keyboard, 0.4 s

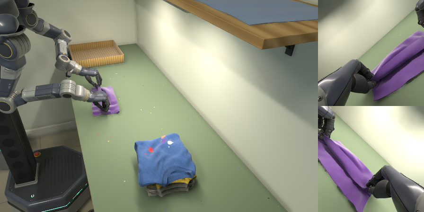R -279 754 1095, 20 97 14, 80 -25 55, 0, tips 12 41 125, 21 52 126, 4 47 125, -13 47 122, -28 49 110. L -353 755 1330, 35 93 6, -92 36 -16, 0, tips 15 -39 125, 22 -50 126, 4 -48 126, -12 -47 121, -28 -49 109. Base. Camera 1563, 1 56 83, 100 -1 0

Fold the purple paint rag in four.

R> a1 thumb -1 -3 1 index 0 3 1 middle -1 3 1 ring 0 3 0 little -1 1 0 L> a1 f1 s1 j1
